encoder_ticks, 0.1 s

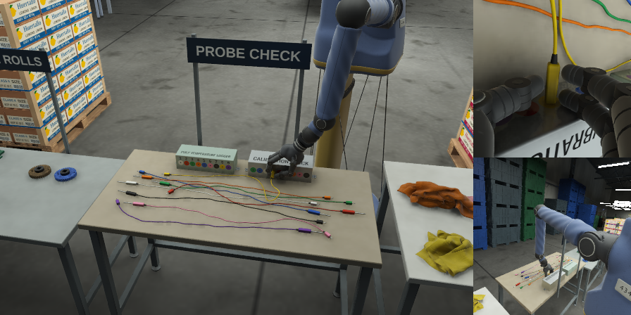R joints 0 106 -96 105 -27 -9 -108, -168 -876 55, -53 -15 -83, -78 -28 55, 17, tips 0 -20 176, 15 19 178, -15 19 178. Torso joints 908. Base. Camera 414 -2321 1123, -40 74 -54, 88 47 0
2053,3254,953,3243,1744,1944,816,17,0,-20,176,15,19,178,-15,19,178,908,0,0,2048

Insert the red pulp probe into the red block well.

2074,3282,956,3252,1728,1968,820,17,0,-20,176,15,19,178,-15,20,178,908,0,0,2048
